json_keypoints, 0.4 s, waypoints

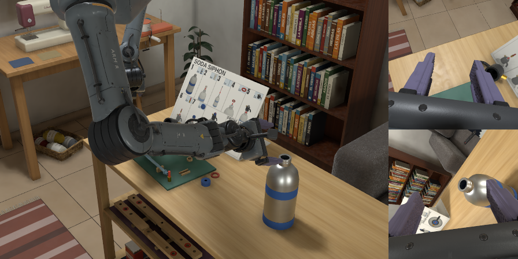R 438 -10 1124, 55 70 -46, 32 -68 -65, 94. L -113 451 1006, -26 71 -66, 94 33 -2, 54. Base. Camera 438 -1180 1847, -16 85 -51, 98 18 0
{"right": {"points": [372.7, -94.2, 1179.5, 419.8, 28.7, 1161.3, 456.5, -49.3, 1086.7]}, "left": {"points": [-81.3, 366.7, 1084.9, -78.2, 463.7, 1005.2, -148.0, 439.0, 1006.8]}, "base": [0.0, 0.0, 0.000]}

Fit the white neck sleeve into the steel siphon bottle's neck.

{"right": {"points": [365.6, -105.2, 1141.5, 385.9, 25.7, 1131.6, 475.5, -39.8, 1105.5]}, "left": {"points": [-109.0, 336.0, 1075.6, -121.1, 437.8, 1003.1, -186.7, 403.5, 1003.6]}}
